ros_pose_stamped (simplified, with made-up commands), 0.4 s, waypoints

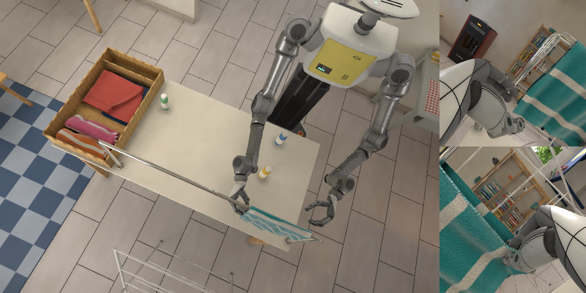R 846 -113 996, 58 79 -18, 81 -57 11, 0, tips 17 40 135, 25 54 136, 5 54 136, -11 51 131. L 741 164 1018, 56 -79 -26, -83 -56 -9, 37, tips 14 -24 134, 25 -77 135, 6 -78 135, -12 -78 131. Base. Camera 1061 -293 2218, -35 -4 -93, -38 92 10
right_pose: {position: {x: 0.8463, y: -0.1126, z: 0.9962}, orientation: {x: -0.664, y: -0.383, z: -0.587, w: 0.258}}
right_gripper: {position: 0.0000}
right_thumb: {thumb_x: 0.0167, thumb_y: 0.0396, thumb_z: 0.1351}
right_index: {index_x: 0.0250, index_y: 0.0536, index_z: 0.1355}
right_middle: {middle_x: 0.0052, middle_y: 0.0542, middle_z: 0.1361}
right_ring: {ring_x: -0.0115, ring_y: 0.0511, ring_z: 0.1314}
left_pose: {position: {x: 0.7408, y: 0.1644, z: 1.0180}, orientation: {x: 0.687, y: -0.398, z: 0.554, w: 0.252}}
left_gripper: {position: 0.0375}
left_thumb: {thumb_x: 0.0142, thumb_y: -0.0240, thumb_z: 0.1339}
left_index: {index_x: 0.0250, index_y: -0.0774, index_z: 0.1351}
left_middle: {middle_x: 0.0065, middle_y: -0.0780, middle_z: 0.1353}
left_ring: {ring_x: -0.0115, ring_y: -0.0778, ring_z: 0.1315}
base: {forward: 0.0000, left: 0.0000, turn_left: 0.000}

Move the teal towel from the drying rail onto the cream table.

right_pose: {position: {x: 0.7461, y: -0.1121, z: 1.0254}, orientation: {x: -0.692, y: -0.359, z: -0.544, w: 0.310}}
right_thumb: {thumb_x: 0.0217, thumb_y: 0.0748, thumb_z: 0.1190}
right_index: {index_x: 0.0199, index_y: 0.0340, index_z: 0.1268}
right_middle: {middle_x: 0.0058, middle_y: 0.0432, middle_z: 0.1297}
left_pose: {position: {x: 0.7408, y: 0.1640, z: 1.0181}, orientation: {x: 0.687, y: -0.398, z: 0.554, w: 0.252}}
left_gripper: {position: 0.0373}
left_thumb: {thumb_x: 0.0146, thumb_y: -0.0243, thumb_z: 0.1339}
left_index: {index_x: 0.0250, index_y: -0.0769, index_z: 0.1351}
left_middle: {middle_x: 0.0065, middle_y: -0.0781, middle_z: 0.1354}
left_ring: {ring_x: -0.0116, ring_y: -0.0781, ring_z: 0.1315}
base: {forward: 0.0000, left: 0.0001, turn_left: 0.000}
